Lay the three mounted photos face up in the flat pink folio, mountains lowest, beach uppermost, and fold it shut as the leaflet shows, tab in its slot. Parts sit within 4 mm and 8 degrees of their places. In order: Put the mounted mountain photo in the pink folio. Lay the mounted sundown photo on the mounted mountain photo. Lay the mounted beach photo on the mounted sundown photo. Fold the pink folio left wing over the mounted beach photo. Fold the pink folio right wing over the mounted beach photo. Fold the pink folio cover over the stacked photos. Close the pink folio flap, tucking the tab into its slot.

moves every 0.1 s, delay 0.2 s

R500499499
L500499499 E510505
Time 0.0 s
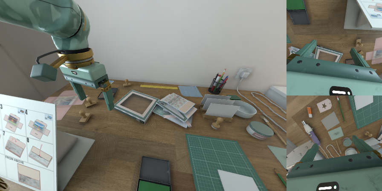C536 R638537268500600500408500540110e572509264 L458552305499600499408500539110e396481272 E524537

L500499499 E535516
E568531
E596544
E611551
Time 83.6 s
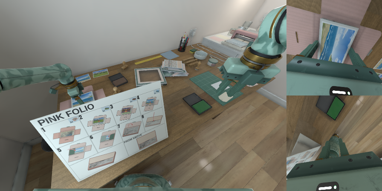C549 R573567308500600501596500473028e626533263 L398624344500600500453500588096e382537281 E500550

L500499500500500500500
L500499500
L500498500
L500493499
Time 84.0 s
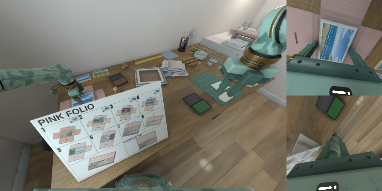C549 R573567308500600501596500473028e626533263 L398624344500600500453500588102e382538281 E500550

L501486499
L504474499500501500503e497485497
L508464498e496480495
L515456496500503500500e496477494
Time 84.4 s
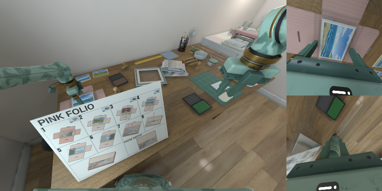C549 R573567308500600501596500473028e626533263 L398620344500600500453500588102e381536280 E500550

L521452494500505499500e498475495
L525449492499506500500
L528449492499506500503
L529450492499506500500
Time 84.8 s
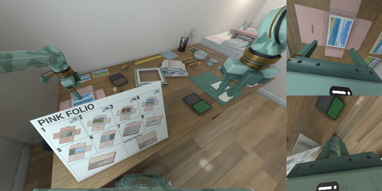C549 R573567308500600500596500473028e626533263 L405601342500600501458499591105e379526278 E500550

L529449492499507500500
L531452491500507500500
L534457490500507499500e513474502
L539466489499506499500
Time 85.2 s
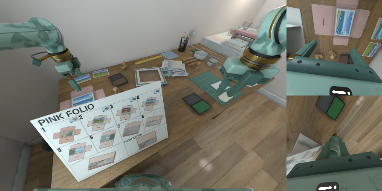C549 R573567308500600500596500473028e626533263 L416581339500600500466499594108e381516276 E500550

L544474487499506500500
L548480486500506500500
L550484486500506500500
L550485485499507499500
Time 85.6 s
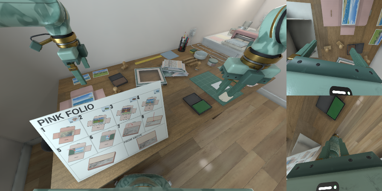C549 R573567308500600501596500473028e626533263 L435565333500600501477499597108e387505278 E500550

L550485485499507499500
L548485486500506499500e530482508
L544486487500505499500
L534490490500504499500
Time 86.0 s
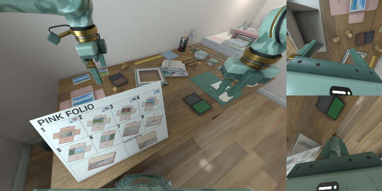C549 R573567308500600501596500473028e626533263 L457558327500600500486500599108e399498282 E500550

L522494494500503500500
R499499500 L510497496
hold
L499499499500500499500
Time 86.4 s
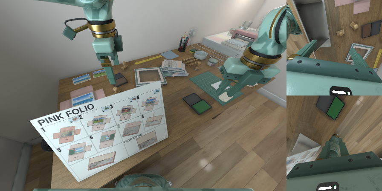C549 R573567308500600500596500473028e626533263 L470555323499600500492500600108e409493285 E500550

hold
R500499499 L500499500
R500494498e500493498 L500494499e498502502
R500485498e499484496 L500485498e496500502
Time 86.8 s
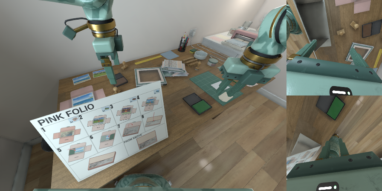C549 R572567308500600501596500473028e626533263 L470555323500600500492500600108e409493285 E500550

R500477498e498477496 L499477498501500500500e498494500
R500475498e498476497 L499475498e500491499
R500479500e498480497 L500480499e501491499
R500483501e498482497 L500483501e501490499
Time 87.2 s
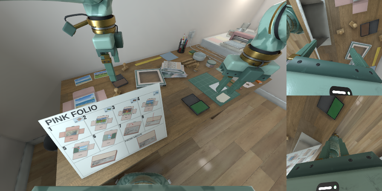C549 R573566309500600501596500473028e626532264 L470553325500600501492499600108e408497287 E500550

R499482500e498481497 L500483500e502489499
R499483499e498481497 L500484500e502490500
R500489500500500500500e498484497 L500489500499500500500e501493501
L500497501e501499502
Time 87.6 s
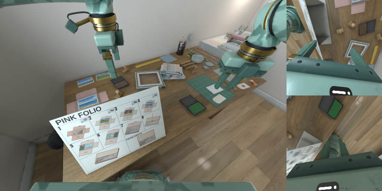C549 R572565314500600501596500474028e624532267 L470553329500600501492499600108e409502291 E500550

hold
hold
R500498500
hold
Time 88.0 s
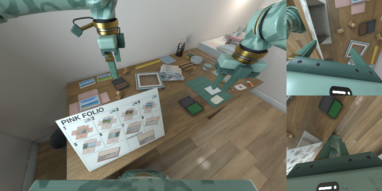C549 R572568316500600500596500473028e624532268 L470556331500600500492500600108e409505293 E500550

B499501500
B495505500
B488511500
B481517500
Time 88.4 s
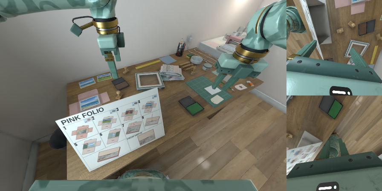C549 R572568316500600500596500474028e624532268 L470555331500600500492500600108e409504293 E500550

B474522500
B469527500
B466531499
B462534499
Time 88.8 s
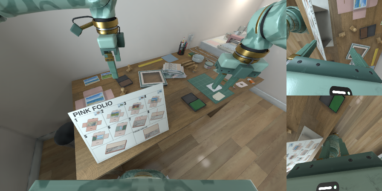C549 R572568316500600500596500474028e625532270 L470555331500600500492500600108e411504295 E500550

B460535500
B460535500
B461535500
L500500500 B463533500
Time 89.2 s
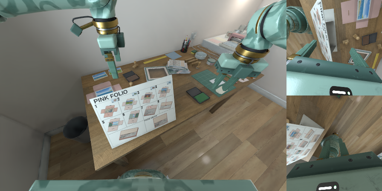C549 R573568316500600500596500473028e626532270 L470555331500600500492500600108e411504296 E500550

B467529500
B472525500
B477520500
B484514500
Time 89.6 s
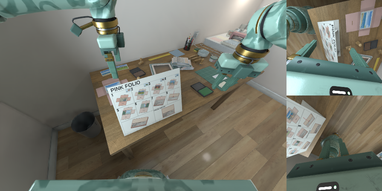C549 R573568316500600501596500473028e626532270 L470555331500600500492500600108e411504295 E500550

B491508500
B497505500
B501509500
B503518499
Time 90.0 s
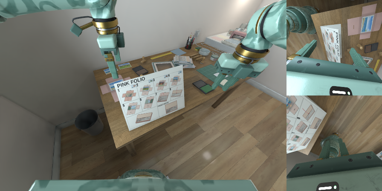C549 R573568316500600501596500473028e625532268 L470555331500600500492500600108e409504294 E500550

B504528499
B505537500
B506546499
B506553499
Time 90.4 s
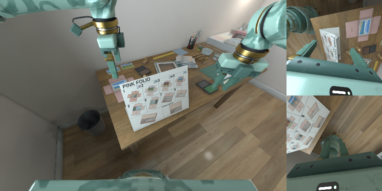C549 R572568316500600500596500474028e626532268 L470555331500600500492500600108e411504293 E500550

B507558499
B507562499
B508565499
B508563499
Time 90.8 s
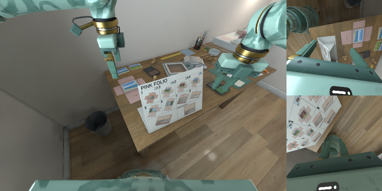C549 R572568316500600500596500474028e627532268 L470555331500600500492500600108e412504293 E500550

B507561499
B507558499
B506554499
B505546500
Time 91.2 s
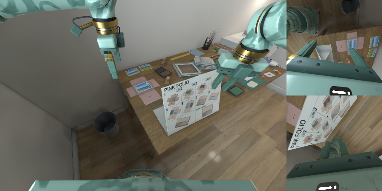C549 R572568316500600500596500474028e627532267 L470555331500600500492500600108e412504293 E500550

B505539500
B504530499
B502519500
hold
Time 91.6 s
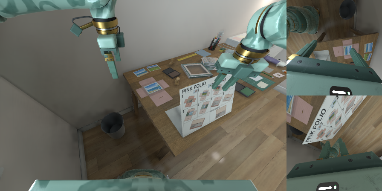C549 R573568316500600500596500473028e626532268 L470555331500600500492500600108e411504293 E500550

R502500499 B501502500
B504503500
B507504500
B511506500
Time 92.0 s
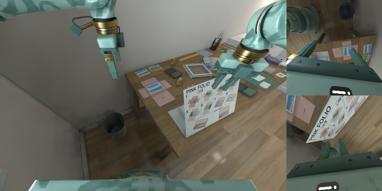C549 R572568316500600501596500474028e624532268 L470555331500600500492500600108e408504293 E500550

B514508499
B516510499
B518512500
B520513500
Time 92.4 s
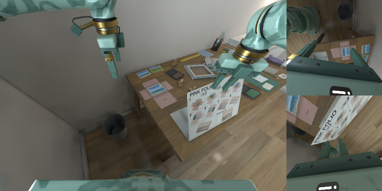C549 R572568316500600500596500474028e624532267 L470555331500600500492500600108e409504292 E500550

B522514500
B523514499
B524515499
B525516500
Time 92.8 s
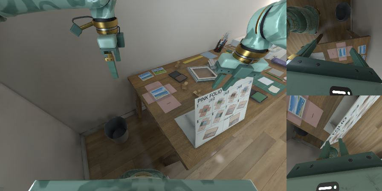C549 R572568316500600500596500474028e624532268 L470555331500600500492500600108e409504293 E500550

B524515500
B523515500
B522514499
B521513499
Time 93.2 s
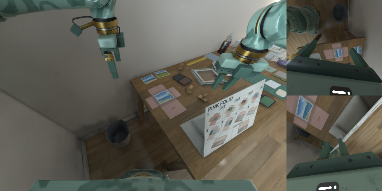C549 R573568316500600500596500474028e625532266 L470555331500600500492500600108e410504292 E500550

B519512500
B517511500
B514509500
B511507500
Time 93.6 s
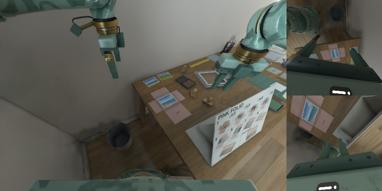C549 R572568316500600500596500474028e624532268 L470555331500600500492500600108e409504293 E500550

B508505500
B504503500
hold
hold
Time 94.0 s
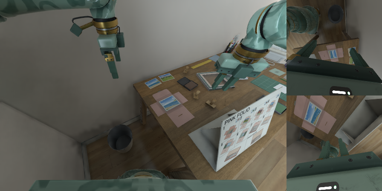C549 R572568316500600500596500474028e624532267 L470555331500600500492500600108e409504293 E500550

hold
hold
hold
hold
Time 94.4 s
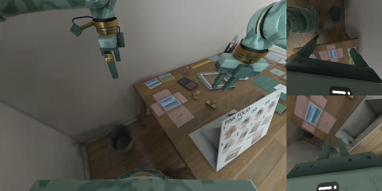C549 R572568316500600500596500474028e624532268 L470555331500600500492500600108e409504293 E500550

hold
B502501501
B507504503
B512507506
B516509508
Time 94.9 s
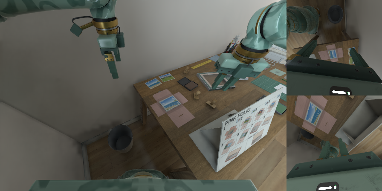C549 R572568316500600501596500474028e624532268 L470555331500600500492500600108e409504293 E500550

B518510509
B518510509
B517509509
B515508507
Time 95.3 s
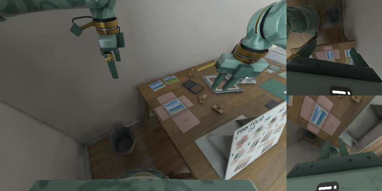C549 R572568316500600500596500474028e625532266 L470555331500600500492500600108e410504292 E500550

B509505504
B504502502
B504500501
B507498500
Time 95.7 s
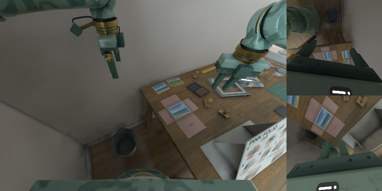C549 R573568316500600500596500474028e624532267 L470555331500600500492500600108e409504292 E500550

B511496500
B515495500
B518493500
B520493501
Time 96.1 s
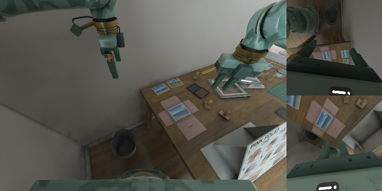C549 R572568316500600500596500474028e624532267 L470555331500600500492500600108e409504292 E500550

B522493501
B522493500
B521493500
B519493500
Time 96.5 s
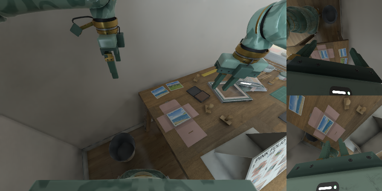C549 R572568316500600500596500474028e624532267 L470555331500600500492500600108e409504292 E500550

B515495500
B512496500
B507497500
hold
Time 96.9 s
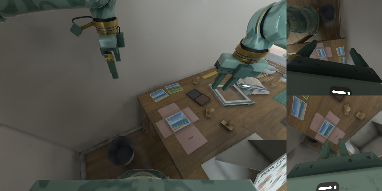C549 R572568316500600500596500474028e624532267 L470555331500600500492500600108e409504292 E500550

hold
hold
hold
hold
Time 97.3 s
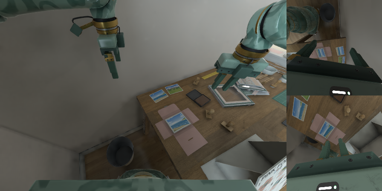C549 R572568316500600500596500474028e624532268 L470555331500600500492500600108e409504293 E500550

hold
hold
hold
hold
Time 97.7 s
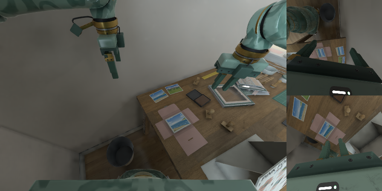C549 R572568316500600500596500474028e624532268 L470555331500600500492500600108e409504293 E500550

L500500500
L503506501500499501500
L511520502500496502500
L521539504500493504500e520522516
Re500500500 L532557503500490505500e532534522
L542571498500489505500e541542522
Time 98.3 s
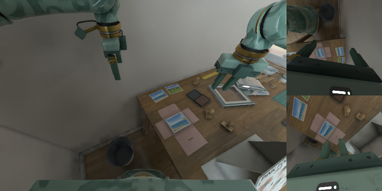C549 R572568316500600500596500473028e624532268 L472559332498600500489500599108e412506295 E500550

L551581488501489504500e548551519
L559586476502489501500e551560513
L563583464503490499500e550561504
L562572456503491496500e548556496
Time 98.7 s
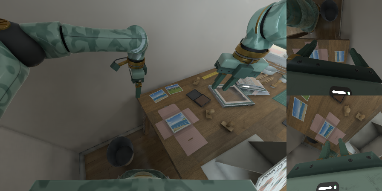C549 R572568316500600500596500474028e624532268 L487585332491600498476499597108e429524304 E500550

L559560451502492494500e542551489
L550544453501494493500e534541487
L539530461500495494500e525530488
L523515477500497496500e514517492
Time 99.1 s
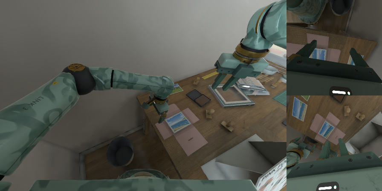C549 R572568316500600500596500474028e624532268 L516622313494600500460498592108e451549303 E500550

L509505490
L502501497
hold
hold
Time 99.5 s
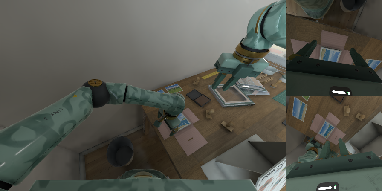C549 R572568316500600500596500474028e624532268 L527630302499600500456500590108e458557299 E500550

hold
hold
R500501499
R499507500499501500500
R497519501498503501500e499502501
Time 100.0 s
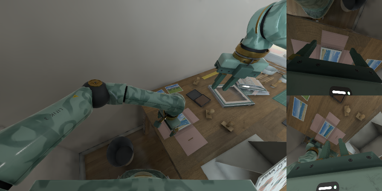C549 R572568316500600500596500474028e624532268 L528631302500600500456500590108e458557299 E500550

R496533503497505501500e500503500
R496546503497506501500e500508501
R497557502498506501500e500510501
R500565501499505502500e500510500
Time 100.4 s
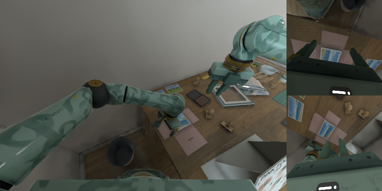C549 R571579317499600497595500468028e624534268 L528631302500600500456500590108e458558299 E500550

R502569499501503502500e501510498
R505568495503501501500e501510498
R507561492504499500500e501511497
R507552490504497501500e502509496
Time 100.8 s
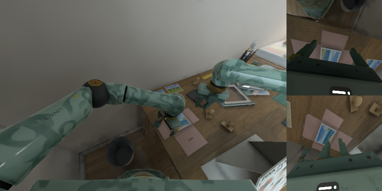C549 R571608317497600495593501463028e623538269 L528631302500600500456500590108e458557299 E500550

R506541490504496501500e502507496
R505527492503496501500e501503498
R503513495
R501504498
